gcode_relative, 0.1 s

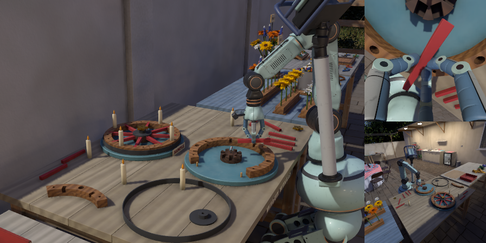R 212 165 104, -9 4 -100, 32 -95 -7, 10, tips 0 -18 146, 6 7 144, -8 7 143. Base. Camera -268 1702 753, 45 -83 -34, -88 -48 1

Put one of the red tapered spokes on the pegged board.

G91 G1 X-2.6 Y5.8 Z-10.4 A0.4 B0.3 C0.7 S0.0
